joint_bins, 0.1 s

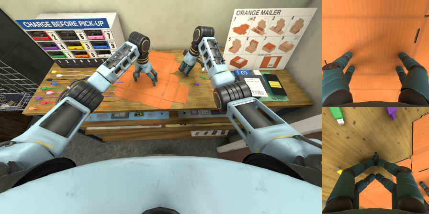R joints 59 4 -18 47 28 -99 -124, 630 -157 869, 5 19 -98, -74 67 9, 7, tips 18 -10 130, 19 13 130, -19 7 129, -19 -7 129. L joints 62 8 -53 61 50 -101 -70, 570 78 866, 0 0 -100, 33 94 0, 100, tips 19 58 131, 19 -58 131, -19 -58 131, -19 58 131. Torso joints 671. Base. Camera 119 -2 1353, 48 -1 -88, -2 -100 0

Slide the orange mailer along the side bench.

129 128 128 125 128 129 127 0 128 128 128 128 130 129 128 128 128 128 128 128 128 128 128 128 128 128 128 227 128 128 128 128 128 128 128 128 128 128 128 128 128 128 128 128
